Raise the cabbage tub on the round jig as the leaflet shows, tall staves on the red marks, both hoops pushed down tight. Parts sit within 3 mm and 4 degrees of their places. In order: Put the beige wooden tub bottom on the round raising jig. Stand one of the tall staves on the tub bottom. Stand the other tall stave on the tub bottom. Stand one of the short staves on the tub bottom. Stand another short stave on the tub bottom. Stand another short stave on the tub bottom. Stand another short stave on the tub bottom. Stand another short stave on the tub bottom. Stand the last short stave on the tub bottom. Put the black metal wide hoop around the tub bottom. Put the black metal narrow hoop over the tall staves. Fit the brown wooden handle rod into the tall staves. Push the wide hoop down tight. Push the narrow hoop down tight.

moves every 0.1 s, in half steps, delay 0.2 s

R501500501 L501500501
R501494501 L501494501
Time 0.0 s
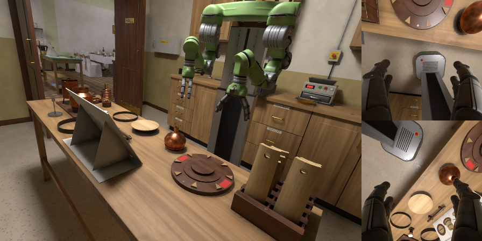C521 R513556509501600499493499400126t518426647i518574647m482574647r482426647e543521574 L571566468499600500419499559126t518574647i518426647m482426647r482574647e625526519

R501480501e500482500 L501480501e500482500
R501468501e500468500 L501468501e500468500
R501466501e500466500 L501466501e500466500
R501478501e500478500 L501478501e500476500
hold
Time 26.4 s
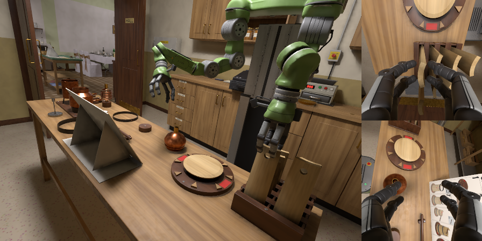C521 R484554468517578440437462432083t518450647i518550647m482549647r482450647e544521533 L573562372497600495569506573022t518519646i518481647m482481646r482519646e619503439

hold
Lt500496500i500505500m500505500r500495500
hold
Lt500496500i500506500m500505500r500495500
Lt500496500i500506500m500505500r500495500
Lt500496500i500506500m500505500r500495500
Lt500496500i500506500m500502500r500495500
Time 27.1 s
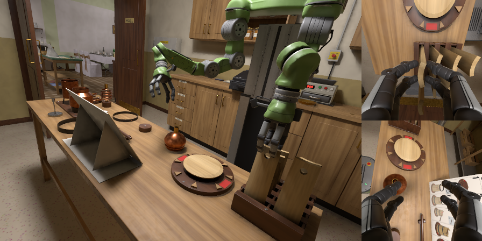C521 R484554468517578440437462432083t518450647i518550647m482550647r482450647e544521533 L573562372496600495569506573011t518514646i518487647m482487647r482513647e619503439

Lt500494498i500510496m500510496r500491496
Lt500481490i500529483m500529484r500472484
Lt500470480i500543467m500543468r500458468
Lt500467477i500545463m500545464r500456464
Lt500468479r500456466
Lm500544465
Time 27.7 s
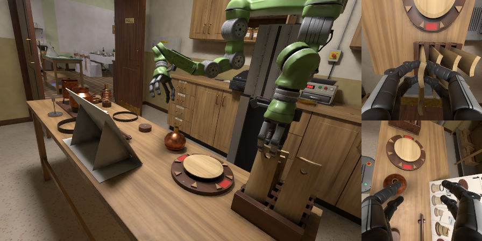C521 R484554468517578440437462432083t518450647i518550647m482550647r482450647e544521533 L573562372496600496569506573005t518511645i518490646m482489646r482510645e619503439

L501484502m500544466r500457467
L501462502
L501438502
L502418503e496468495
L486426521500512500500e491478502
L458458553500536500500e483492518
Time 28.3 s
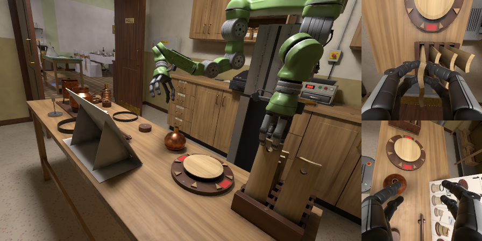C521 R484554468517578440437462432083t518450647i518550647m482550647r482450647e544521533 L573552372496600495569506573005t518511645i518490646m482489646r482510645e619498438

L436486577502554499500e479504529
Re497500500 L429498585502560499500e476510528
L429502588502562499500
L429504585501562502500
L429506585501562502500
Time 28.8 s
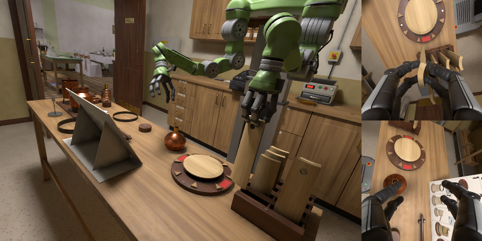C521 R484554468517578440437462432083t518450647i518550647m482550647r482450647e544521533 L558545389495600497592506539005t518511645i518490646m482489646r482510645e614499446

L430506587503562500500
R503498500 L430504587501562502500
L429504585501562502500
L428504586501562502500
L429504588501560502500
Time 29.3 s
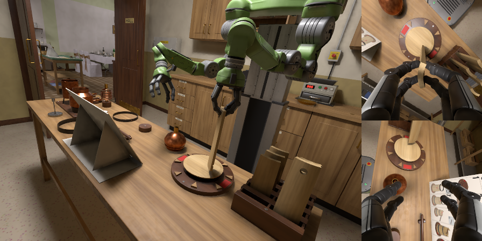C521 R484554468517578440437462432083t518450647i518550647m482550647r482450647e544521533 L538547412494600501598506480005t518511645i518490646m482489646r482510645e605500452

L434508581500558500500
L445512570500552500500
L470518543501536502500
L499524508501516502500
L514522489500504503500
